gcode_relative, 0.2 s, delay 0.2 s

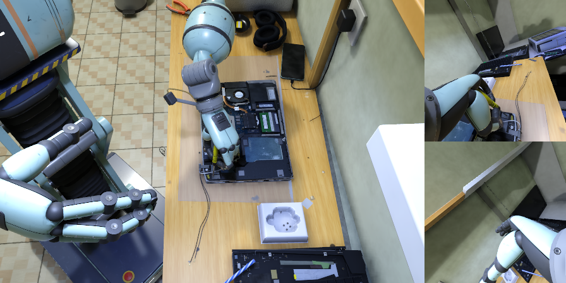R 505 -36 492, 7 94 -32, 99 -10 -8, 96, tips 15 -12 123, 21 106 124, 4 106 125, -13 107 122. L 434 222 77, 8 -19 -98, -98 17 -11, 6, tips 18 -32 106, 18 -62 107, 7 -43 74, -10 -40 65. Camera 707 -103 814, -36 41 -84, 74 67 1

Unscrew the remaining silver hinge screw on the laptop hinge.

T2 G91 G1 X1.5 Y-0.4 Z0.7 A0.1 B0.0 C-11.1 S5.7
